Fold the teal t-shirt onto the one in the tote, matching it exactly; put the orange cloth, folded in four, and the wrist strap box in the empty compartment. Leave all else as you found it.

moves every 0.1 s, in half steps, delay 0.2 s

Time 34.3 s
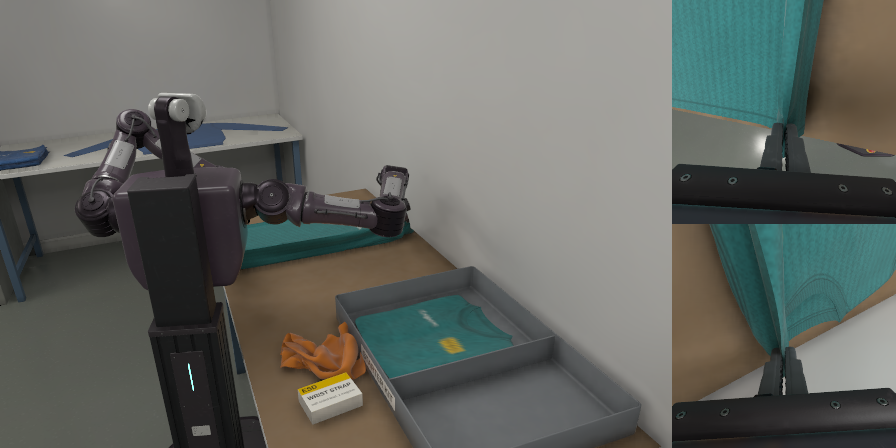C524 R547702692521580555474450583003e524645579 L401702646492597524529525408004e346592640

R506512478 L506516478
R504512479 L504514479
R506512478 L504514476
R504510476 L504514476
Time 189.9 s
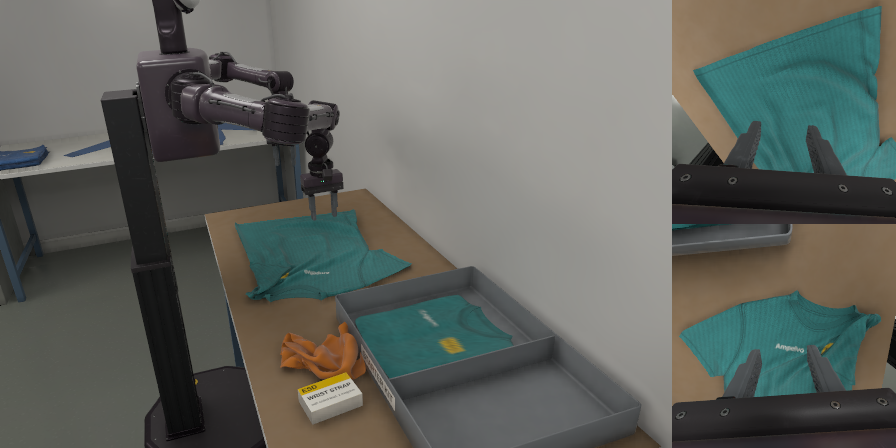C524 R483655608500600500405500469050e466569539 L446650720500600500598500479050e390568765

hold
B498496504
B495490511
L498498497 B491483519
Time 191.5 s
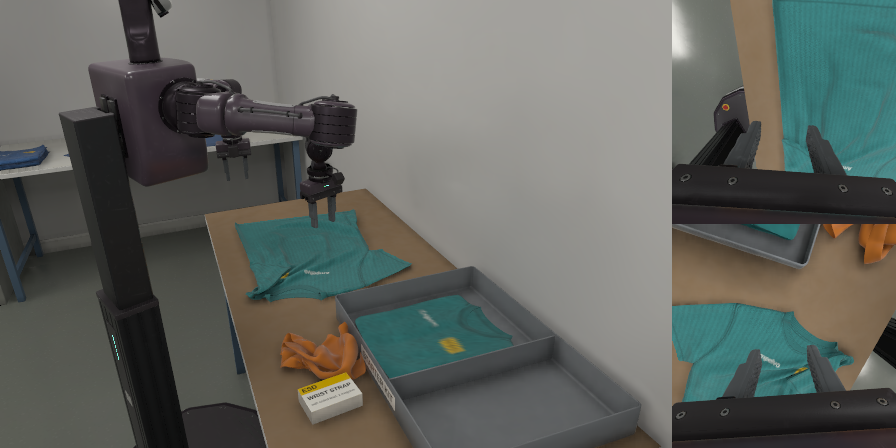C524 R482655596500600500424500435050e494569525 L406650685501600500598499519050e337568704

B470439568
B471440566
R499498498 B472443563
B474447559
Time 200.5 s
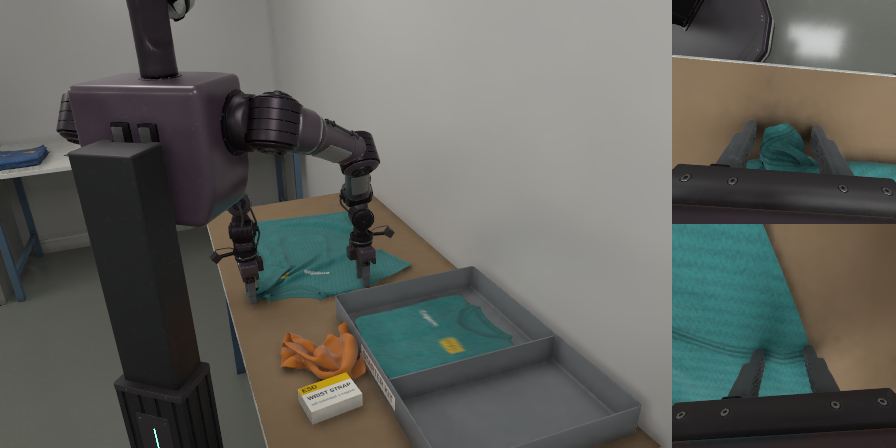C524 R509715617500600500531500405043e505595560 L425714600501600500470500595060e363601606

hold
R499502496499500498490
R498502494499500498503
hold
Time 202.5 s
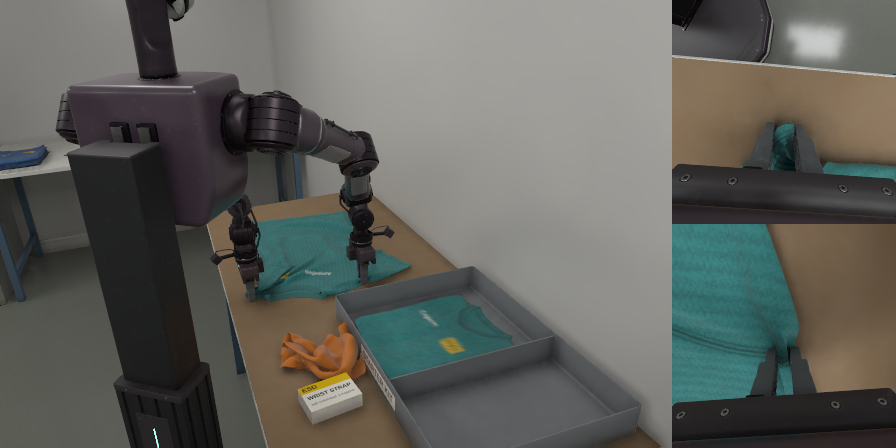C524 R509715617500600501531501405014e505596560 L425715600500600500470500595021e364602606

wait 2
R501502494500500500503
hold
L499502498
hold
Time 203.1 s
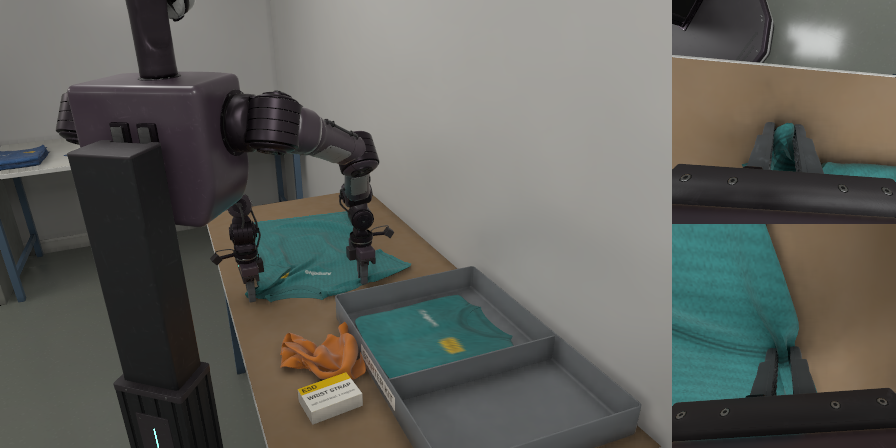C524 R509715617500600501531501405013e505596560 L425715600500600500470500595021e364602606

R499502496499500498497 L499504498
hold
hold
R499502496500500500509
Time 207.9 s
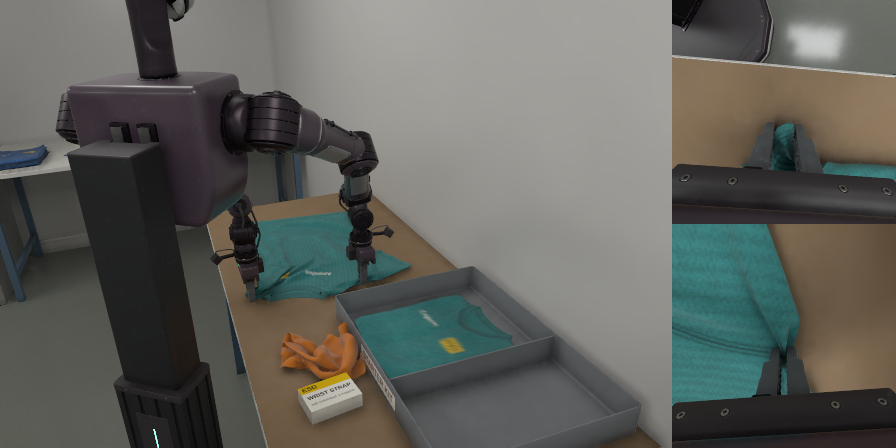C524 R509715617500600500531500405006e505596560 L425715600500600500470500595021e364602606

R499504496
L498504497
R499502496499502498495
hold
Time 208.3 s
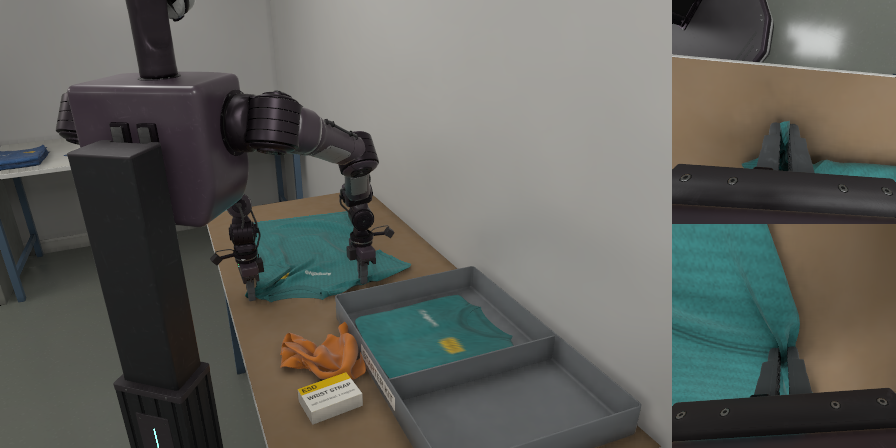C524 R509715617500600500531500405008e505596560 L425715600500600500470500595008e364602606

R499502496500500500500
hold
hold
hold
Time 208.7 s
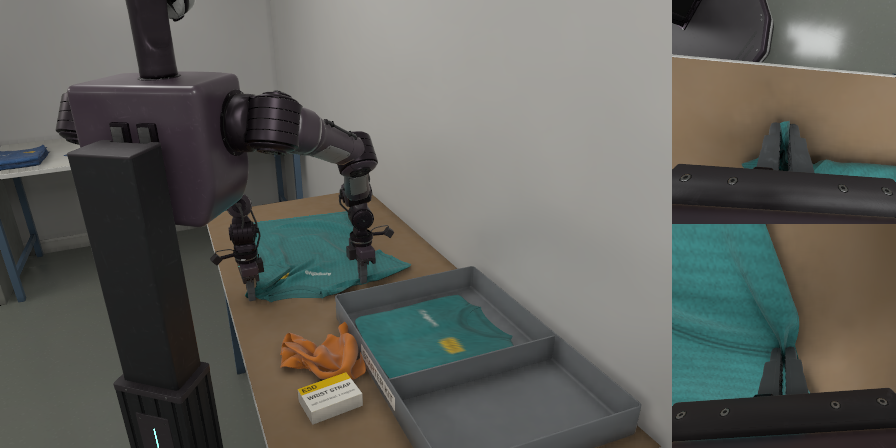C524 R509715617500600500530500405004e504596560 L425715600500600500470500595008e364602606

R499504493
hold
hold
hold
R499502493
hold
R501504494
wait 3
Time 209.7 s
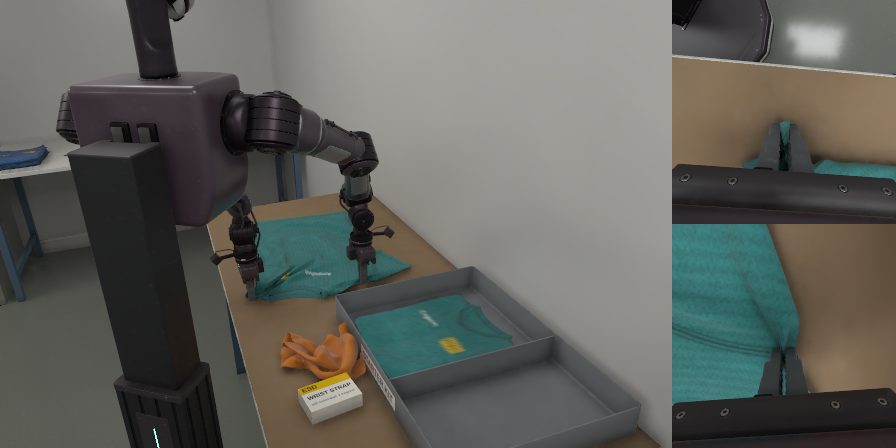C524 R509715617500600500530500405004e504596560 L425715600500600500470500595008e364602606

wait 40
R499498493 L498498497
R499486493e494490502 L498486497e502486499
R499472496e490476503 L500472500e504470499
R499466496e486472505 L499466498e504466499
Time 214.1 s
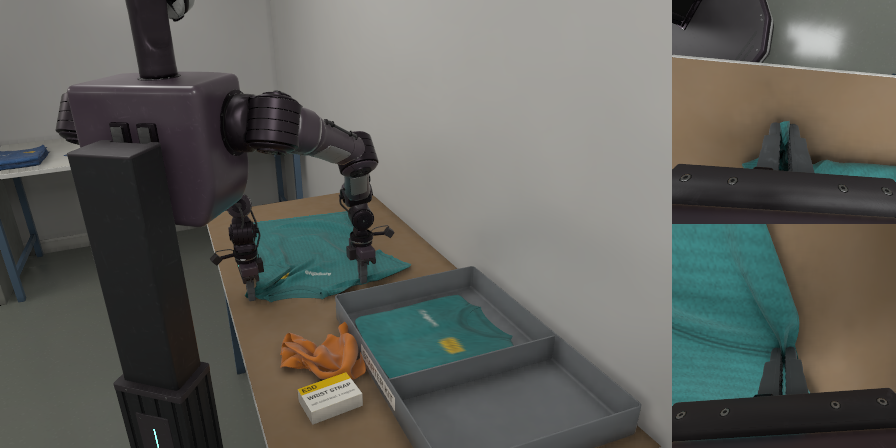C524 R509714617500600500530500405003e505596560 L424715600500600500470500595008e364602606

R496474495e488480504 L498476497e503476498
hold
hold
hold
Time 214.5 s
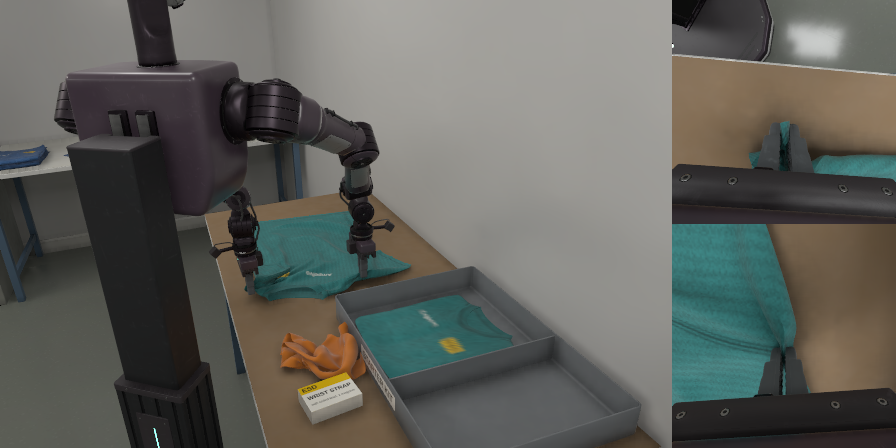C524 R509709617500600500530500405003e505590560 L425709600500600500470500595008e364596606

hold
hold
R499496496
hold
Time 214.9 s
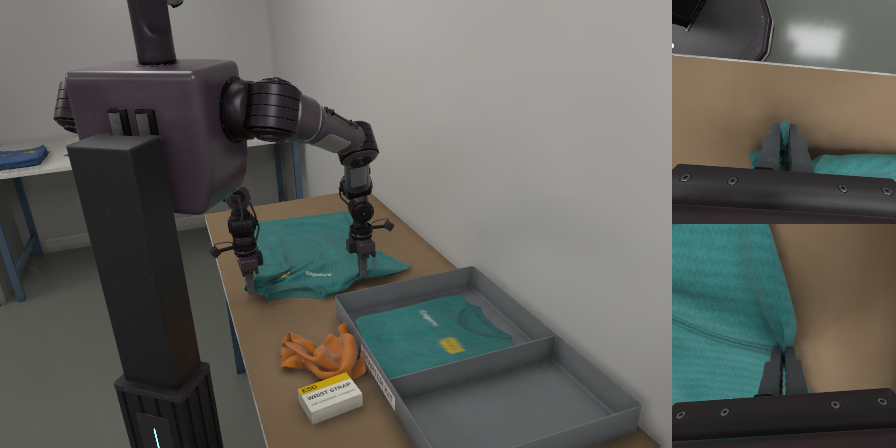C524 R509709617500600500530500405003e505590560 L425710600500600500470500595008e364596606

hold
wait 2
R498486501502500499500 L498488501
R498474507503500498500 L498474504
R500460513506500498500 L498460507
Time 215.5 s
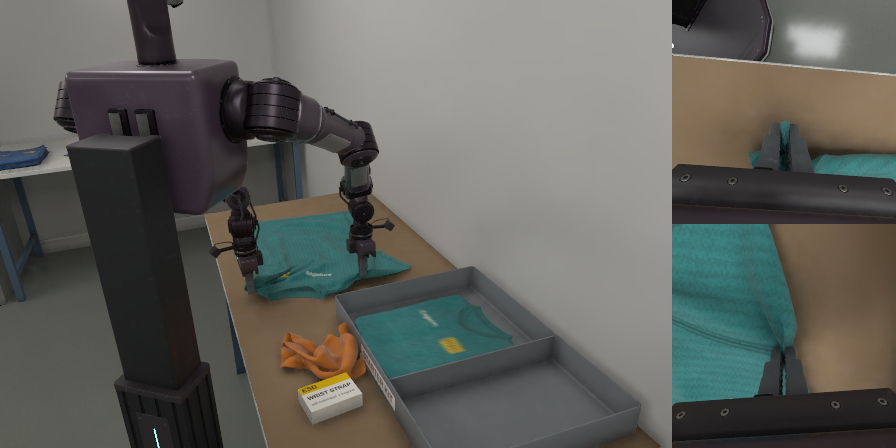C524 R509709617500600500530500405003e505590560 L425709600500600500470500595008e364596606

R501450517507500499500 L499450508
R503438523507500499500 L500438513
R502430526508500497500 L500430513498500501500
R501426527509500498500 L499426516e492460519
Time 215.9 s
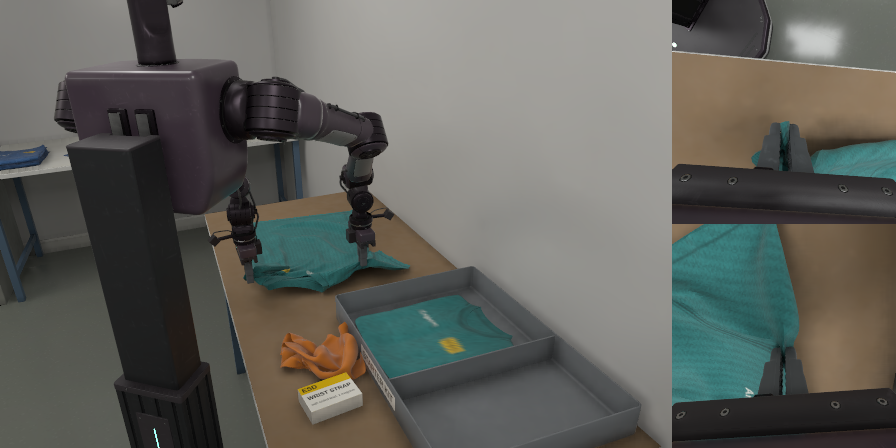C524 R509699621501600504530504405003e510584558 L425700602500600501470500595008e361592608

R499426528509502498500 L497426515e494458518
R501424527509502498500 L497426515501500502500
R501424527512500499500 L498424517504500502500
R501424527512500499500 L498424517506500501500e498456514
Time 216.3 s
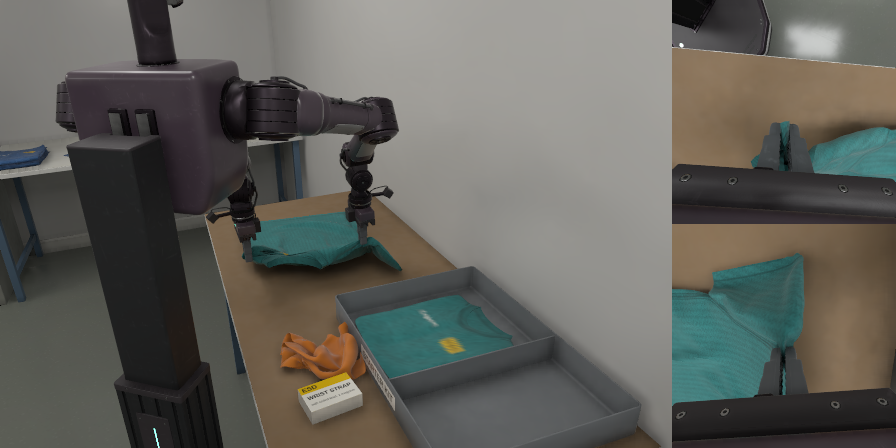C524 R510684627503599511530509405003e516576557 L425684606500600500470500595008e358584612

R500424526512500499500 L498424517506500501500e505438516
R500424526509502498500 L496426518504500502500e512426516
R500426526509502498500 L498426520505500504500e513420513
R499424528512500499500 L496426518e516418508
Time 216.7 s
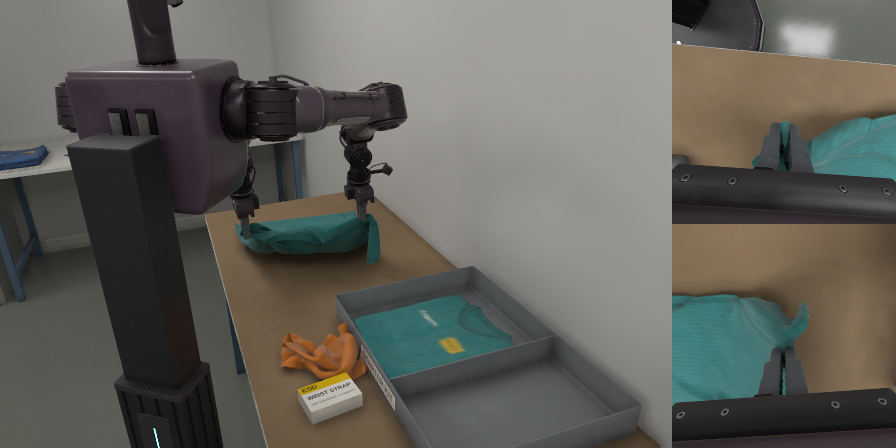C524 R510667634504598519530517406003e521567554 L425667610499600504470496595008e357573615

R500424526512500499500e502486503 L496426518504500502500e510416503
R500424523512502499500e503468500 L496424518504500502500e510416497
R500426523512502499500 L496424518505502504500e509416493
R498422524512500499500 L495424516505500504500e506422488
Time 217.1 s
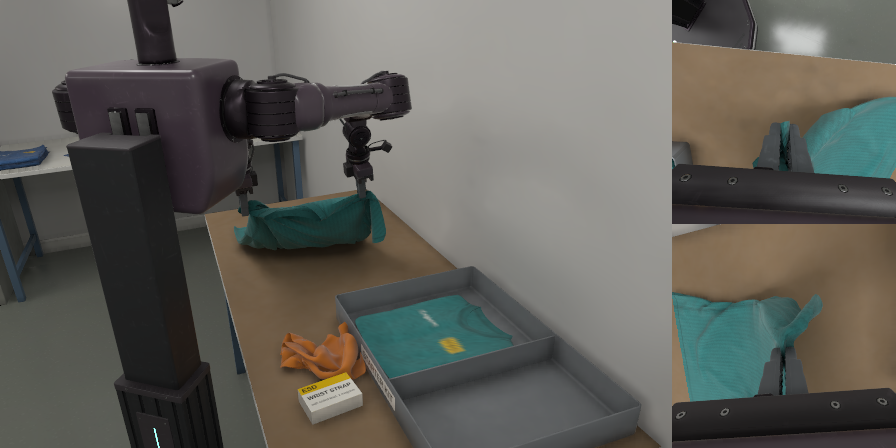C524 R511650640505596527529524407003e523562552 L425651615498600508470492595008e359555617

R497422522510500497500 L495424516506500501500e502426483
R499424521510502497500 L494426518504500502500e498432481
R497424522510502500500 L495424519504500502500e498434478
R497422522511502501500 L495424519507500502500e499436476
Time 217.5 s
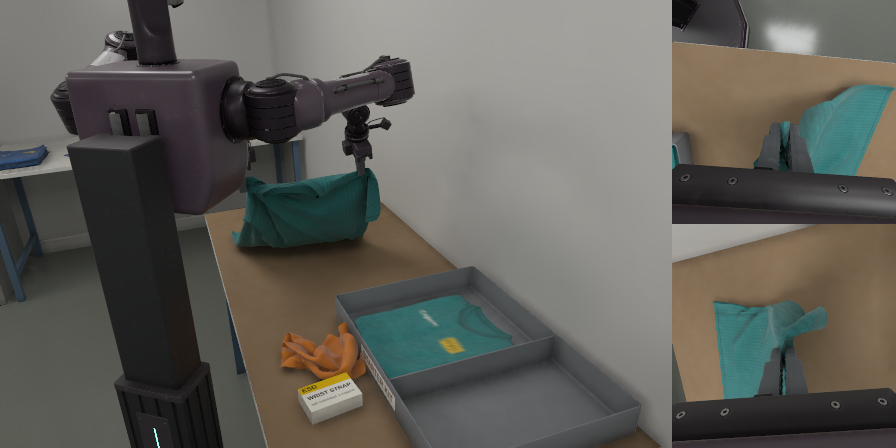C524 R511634646506594535529532410003e524553551 L424634619497599512470488595008e359537614

R496424521513502500500 L495424516507500502500e499444476
R498424520513502500500 L494424515505500504500e499442470
R498422520514502502500 L494424518505500504500e501446469
R498422520514500502500 L494424518507500502500e500450467
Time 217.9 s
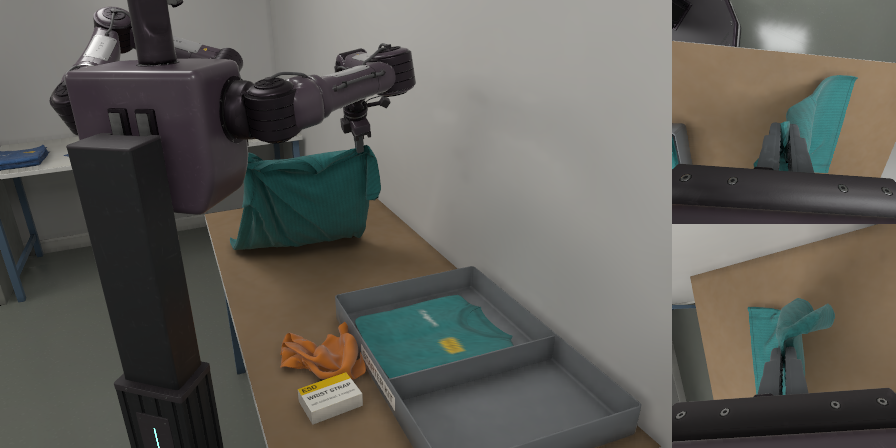C524 R511617651506590543528540412003e525548550 L424617624495599516470484594008e358523609

R498422520513500500500 L495424516506500501500e502448463
R498424520513502500500 L494424518504500502500e503454465
R496422521514502502500 L492422519505500504500e504462469
R496424518511502501500 L494424518507500502500e508458461
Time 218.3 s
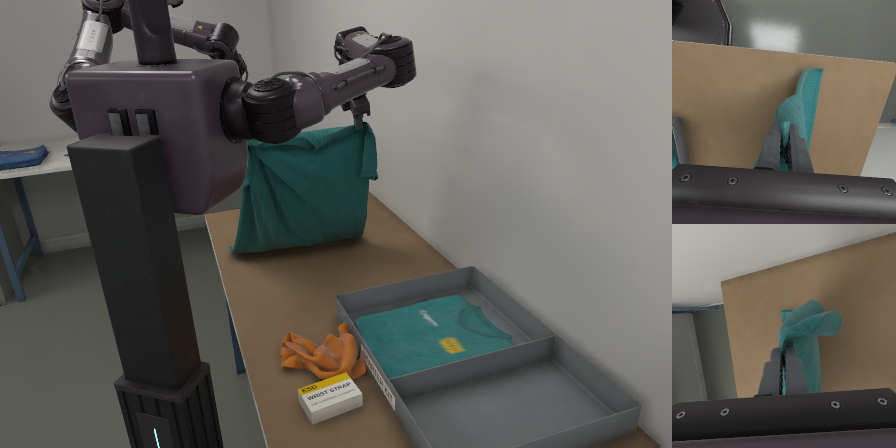C524 R511600656505586551527548417003e525542548 L423601628494598520471479593008e357510601

R496422518511502501500 L494424518507500502500e510458457
R495422516514502502500 L492422516507500502500e510468464
R495422516514502502500 L492422516e513468462
R496422518513502500500 L492424516504500502500e518466455
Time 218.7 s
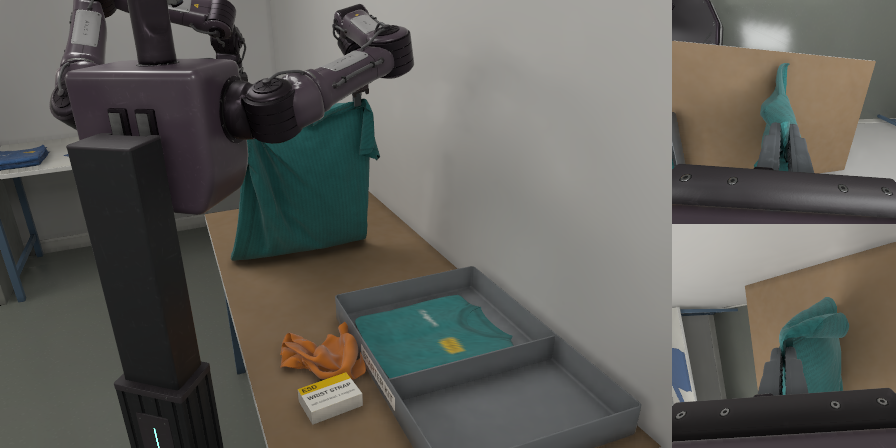C524 R510584660505581559525556421003e524537548 L422584633492597524471474592008e358501592

R496422518513502500500 L494422518507500502500e521472458
R497422515514502502500 L491422517507500502500e521480466
R495422514514502502500 L492426516507500502500e523484472
R494430512513500500500 L493434513e524486476
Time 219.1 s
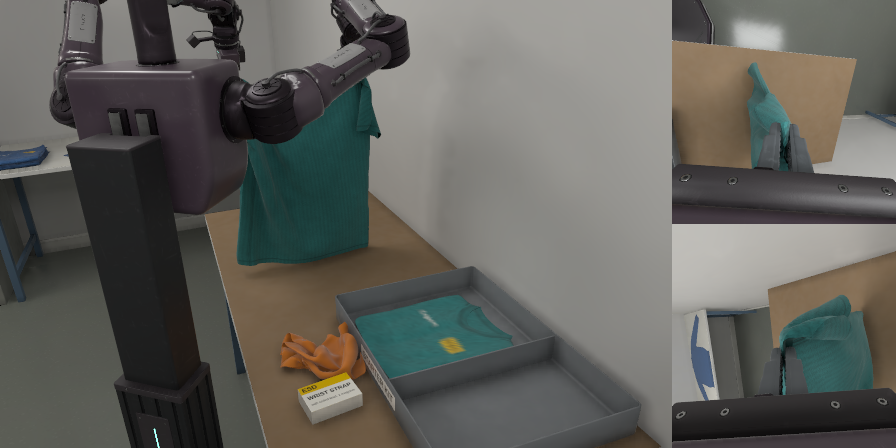C524 R510567665504575566523564426003e522532548 L421567637491596528471470591008e360493582

R497442510510500500500 L491444512504500502500
R498458507507502499500 L493456508504500502500
R496468505506502501500 L494470505
R496482501 L494484502503498500500
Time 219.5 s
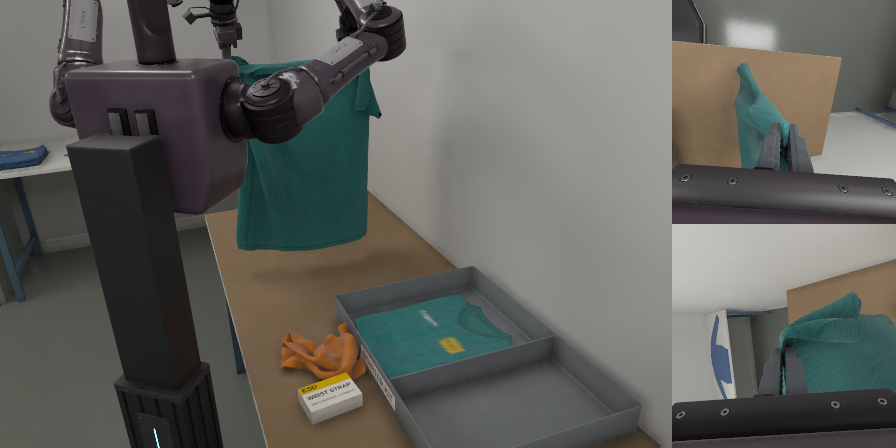C524 R510553667504569572522570432003e520528548 L420553640490594531472467590008e363490576

hold
hold
hold
hold
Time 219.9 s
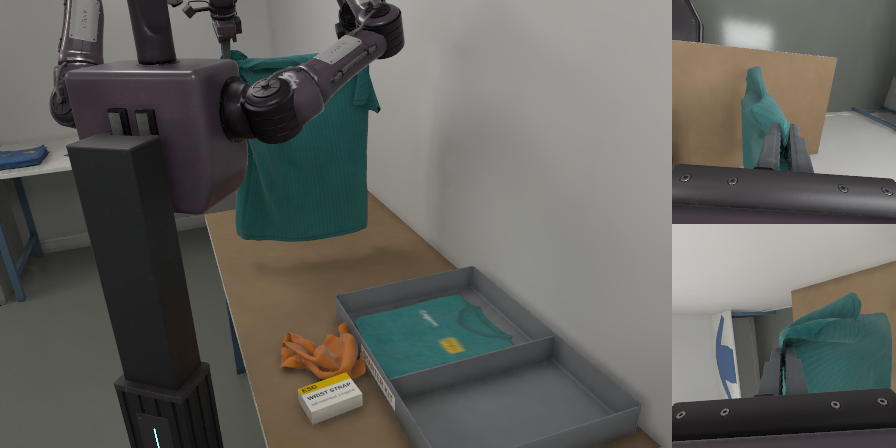C524 R509550668504568573522571433003e519527548 L420550641490594532471466590008e365489574

hold
hold
L496498498 B502501500
B505504500
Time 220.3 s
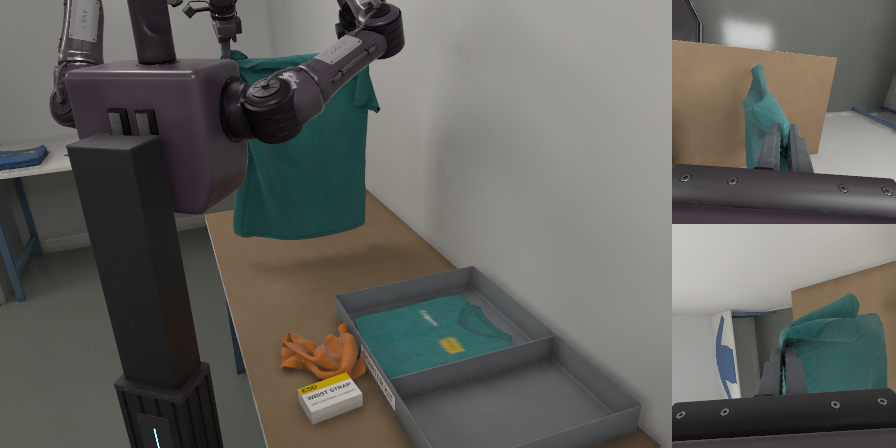C524 R509550668504568573522571433003e519527548 L420550641490594533471466589008e365489574

B510508500
B515511500
B519514500
B523517500
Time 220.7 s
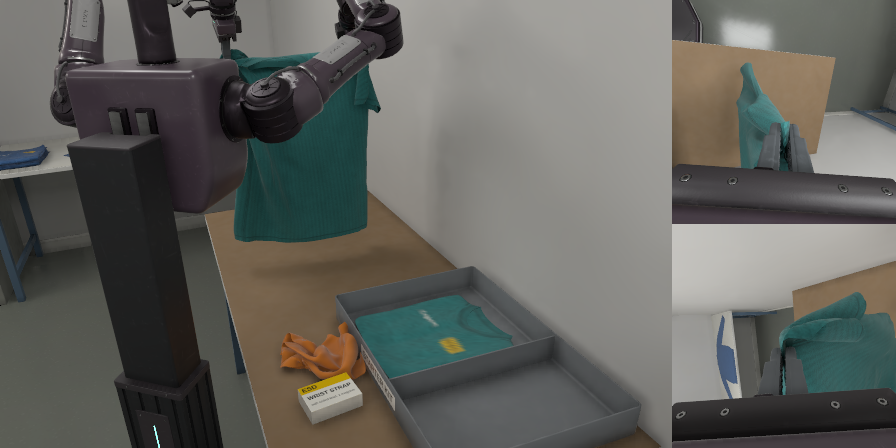C524 R509550671504568573521571433003e518527551 L420550644490594533471466589008e364489577

B527520500
B531522501
B534525501
B537527500
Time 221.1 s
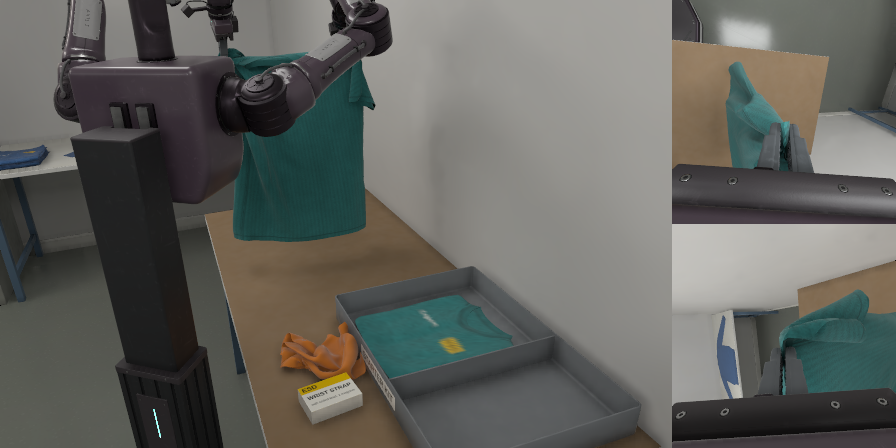C524 R504550685504568573522571433003e514527563 L415550658490594533471466589008e360489589

B540529500
R496498501 B542530500
L494500499 B543531501
B544533501
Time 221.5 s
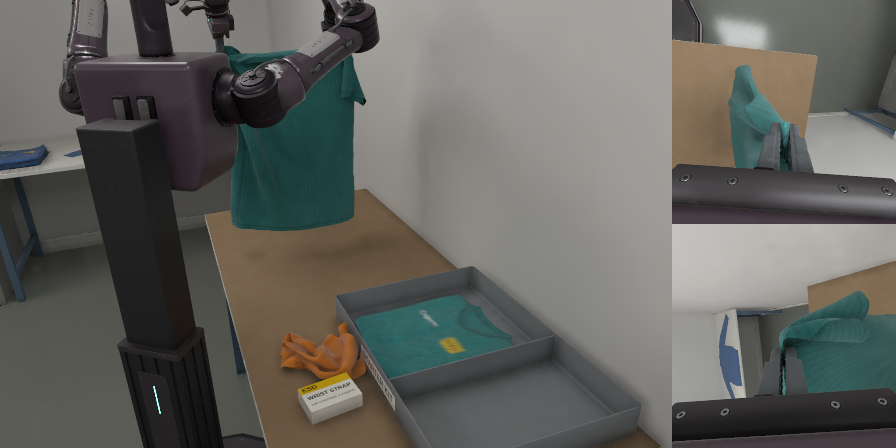C524 R498550704504568573522571433003e508527582 L409550677490594533471466589008e354489608

B546534500
B547534500
B546533501
B545533501
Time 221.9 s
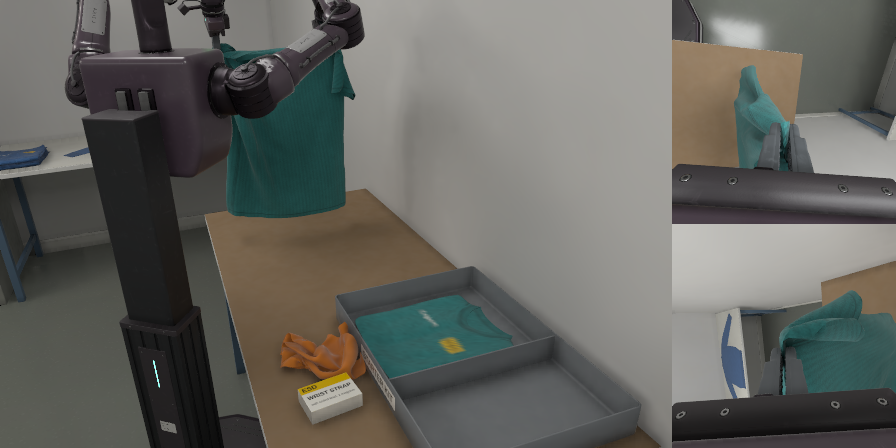C524 R490550728504568573522571433003e501527606 L401550701490594533471466589008e347489631

B545533500
B544532500
B542531500
B539529500
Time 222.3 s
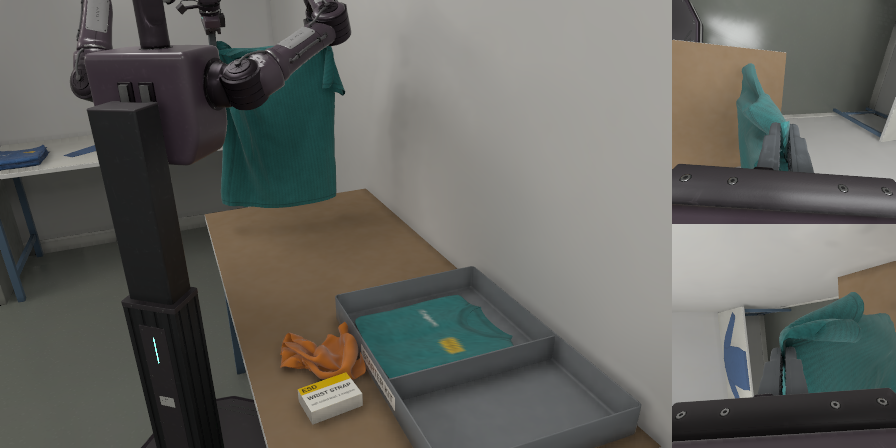C524 R482550753504568573522571433003e493527630 L394550725490594532471466589008e339489655

B537527500
B534525501
B530522501
B527519500
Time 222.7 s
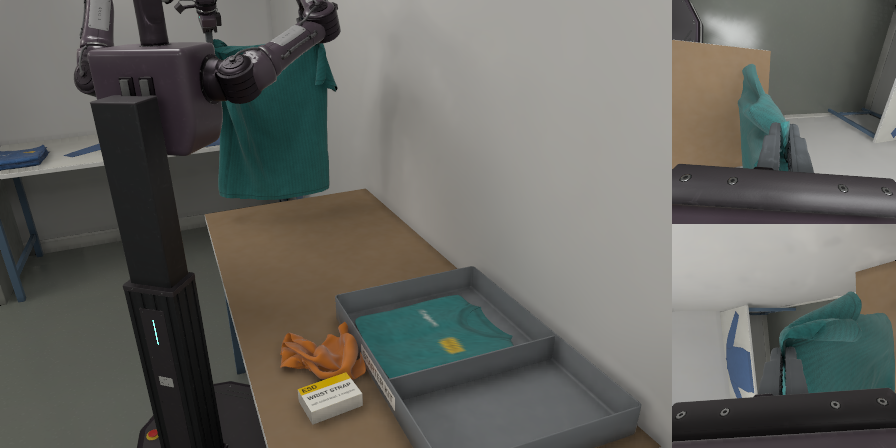C524 R475550773504568573522571433003e487527651 L387550746490594532471466589008e332489676

B523517500
B519514500
B515511500
B511508500
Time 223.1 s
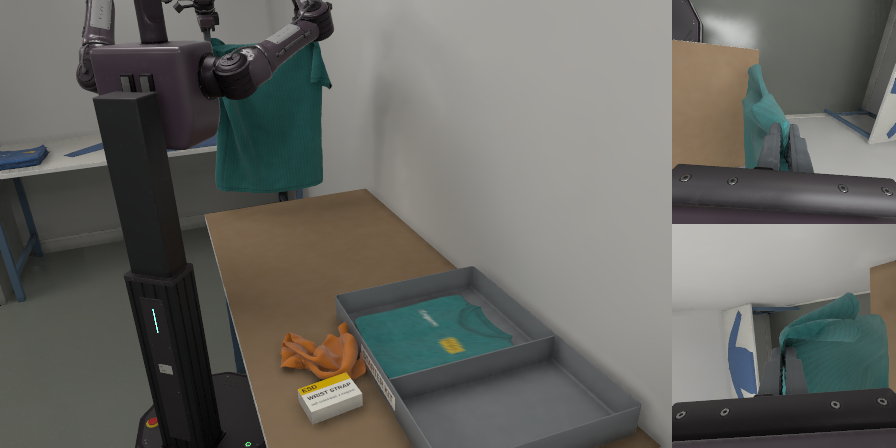C524 R471550787503568573522571433003e482527665 L382550759490594532471466589008e327489690

B506504500
hold
hold
hold
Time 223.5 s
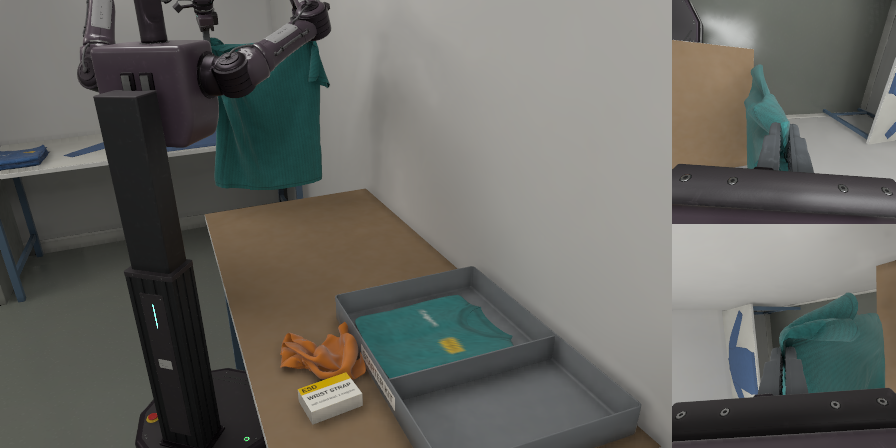C524 R469550792503568573522571433003e480527671 L381550764490594532471466589008e325489696

R498498497500500500500
hold
hold
R496500501
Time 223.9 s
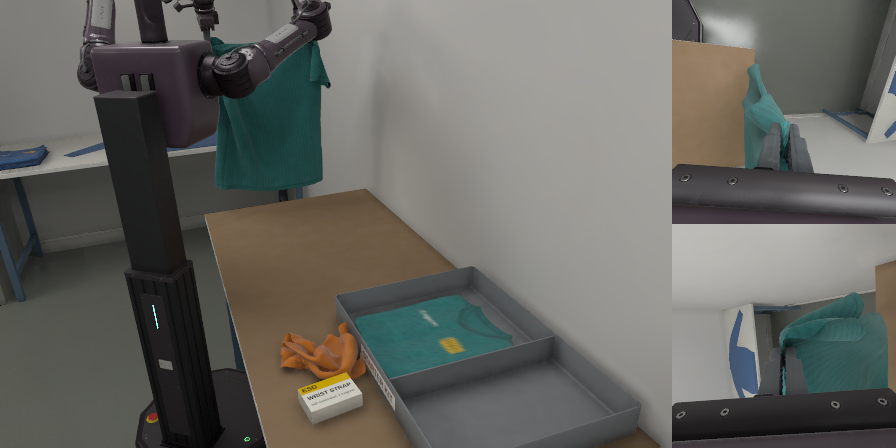C524 R470550790503568573522571433003e480527671 L381550763490594533471466589008e326489696

R498498497
hold
hold
hold
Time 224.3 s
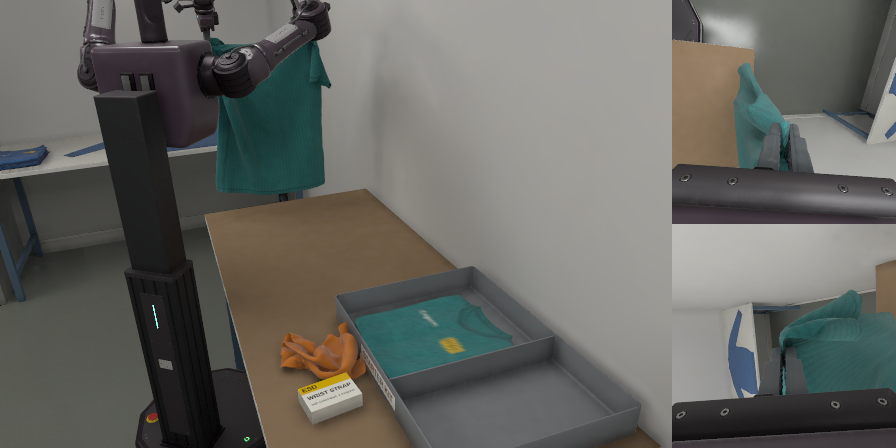C524 R470550791503569573522570433003e480527671 L381550764490594532471466589008e326489696

hold
hold
hold
hold
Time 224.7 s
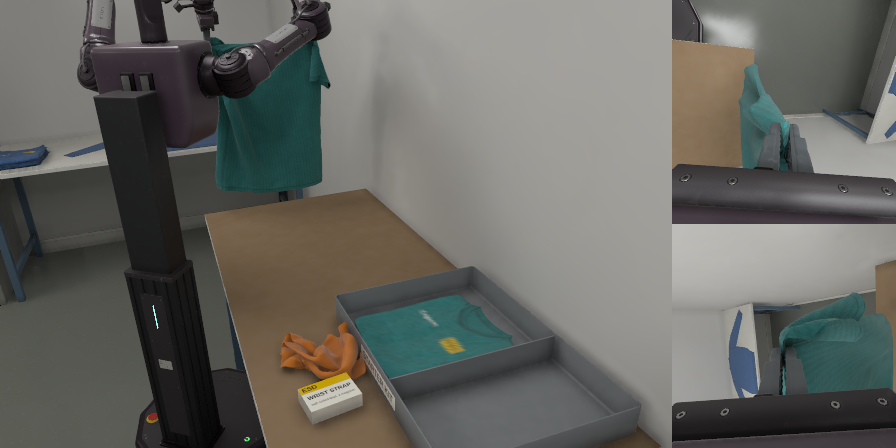C524 R470550791503568573522571433003e480527671 L381550763490594533471466589008e326489696

hold
hold
hold
hold
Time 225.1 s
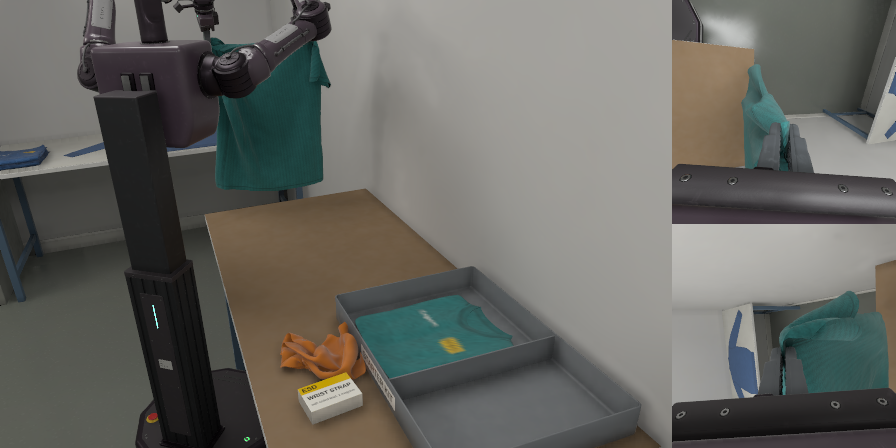C524 R470550791503569573522571433003e480527671 L381550764490594532471466589008e326489696

hold
hold
hold
hold
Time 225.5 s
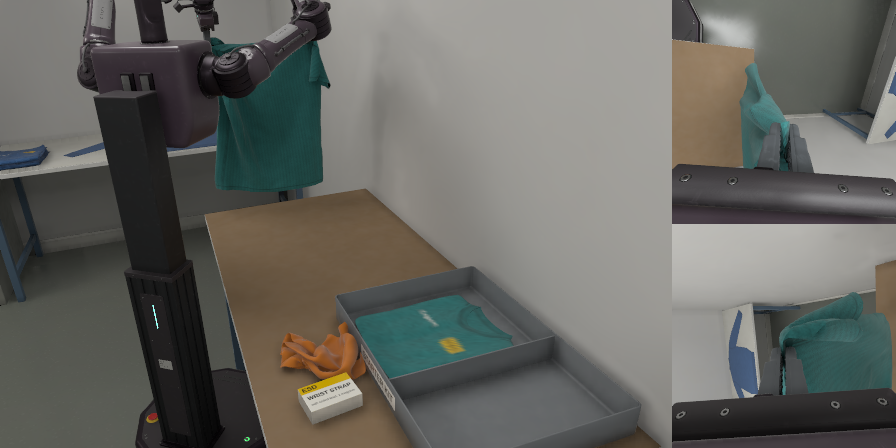C524 R470550791503568573522571433003e480527671 L381550764490594533471466589008e326489696

hold
hold
hold
hold
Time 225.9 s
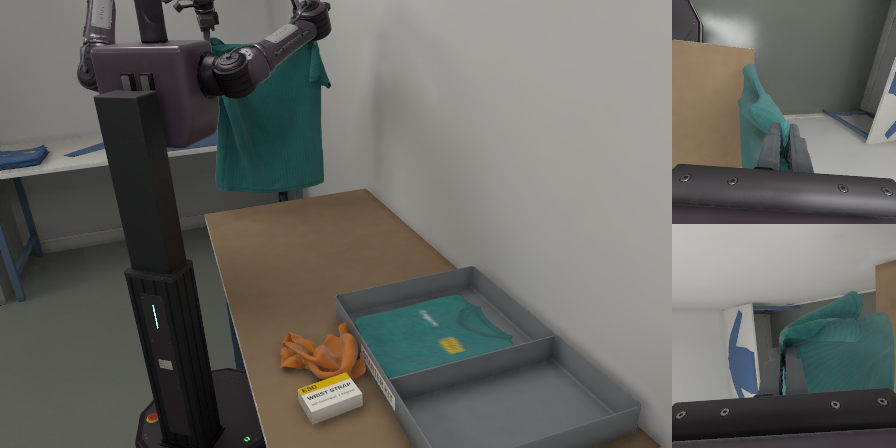C524 R470550791503568573522571433003e480527671 L381550764490594532471466589008e326489696

hold
hold
hold
hold
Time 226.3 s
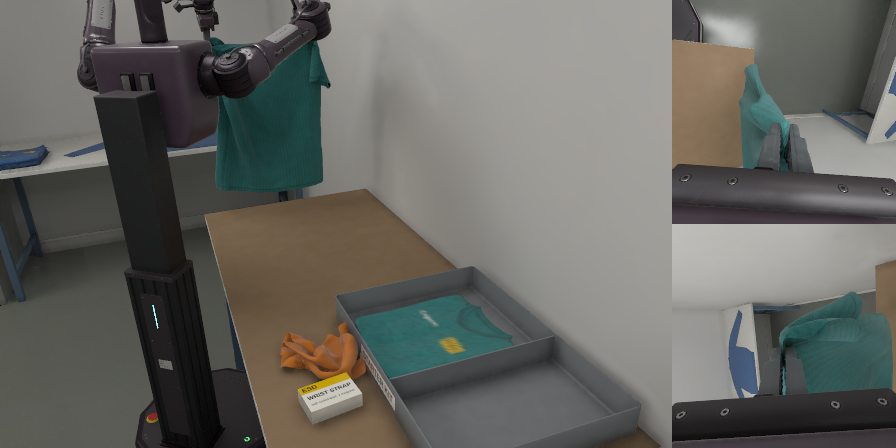C524 R470550791503568573522571433003e480527671 L381550764490594533471466589008e326489696

hold
hold
hold
hold
hold
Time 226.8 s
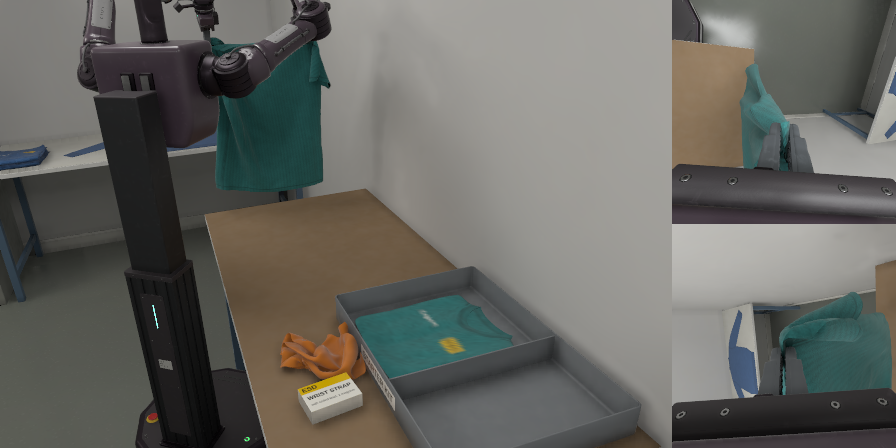C524 R470550791503568573522571433003e480527671 L381550764490594533471466589008e326489696

hold
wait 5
R499508498 L498510497
R500520497497500500500 L500520497497500500500
R503534498496500498500 L502532499
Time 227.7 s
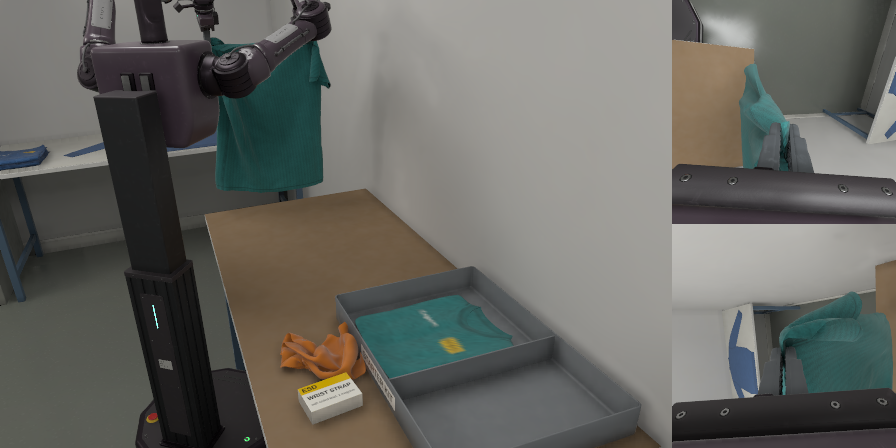C524 R470550791503568573522571433003e480527671 L381550764490594533471466589008e326489696

R503542500495500496500 L504544499497500500500
R504552499493500498500 L506554498496500498500
R504560499490500497500 L505560496494502499500
R503562498490500497500 L504562495494502499500
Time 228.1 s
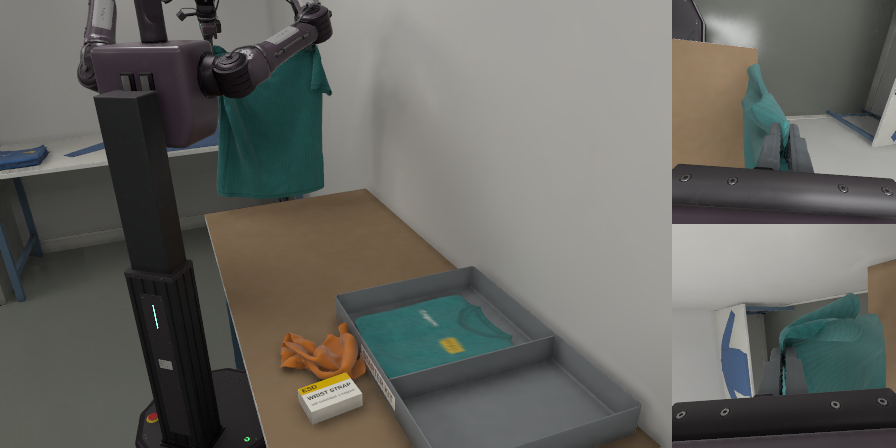C524 R471559791504571570523568430003e481529672 L383559764490595530471468590008e325491700

R502560496490500497500 L502560493496500498500e501520530
R504556492490500497500 L501558489496500498500e500518526
R503554485490500497500 L504558482493500498500e501520527
R506554475490500497500 L505556474e501520527
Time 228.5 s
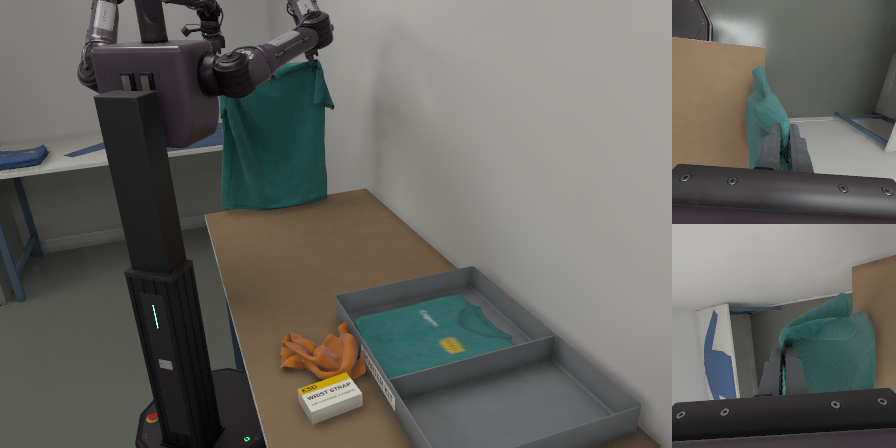C524 R472573791505577564524562425003e481533674 L384572763491596527471472591008e324495707

R508552468490500497500 L507554467496500498500e503520523
R511550461489500499500 L511552459496500498500
R514550456489500499500 L511550456493500498500
R514548453490498497500 L512550453493500498500
